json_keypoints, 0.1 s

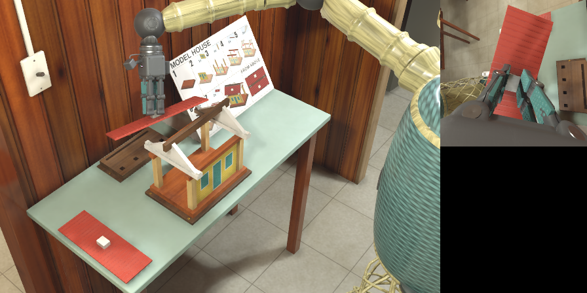R 844 -29 314, -22 46 -86, 70 -54 -47, 23. Camera 168 1061 1302, 30 -68 -67, -92 -40 0
{"arm": {"points": [870.6, -84.9, 417.0, 829.0, -17.5, 324.3, 859.3, -40.9, 303.9]}}

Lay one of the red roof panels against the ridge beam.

{"arm": {"points": [866.3, -121.5, 406.7, 820.6, -61.1, 313.0, 835.9, -69.4, 302.5]}}
